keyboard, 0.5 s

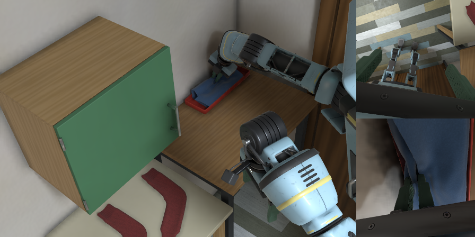R 59 1218 1514, -29 92 27, 69 40 -60, 10. L 114 853 619, 1 100 0, -34 0 94, 110. Base. Camera 1266, -6 69 72, 100 8 0

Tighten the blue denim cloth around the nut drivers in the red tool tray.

R> d2 f2 s3 k2 l1 x10
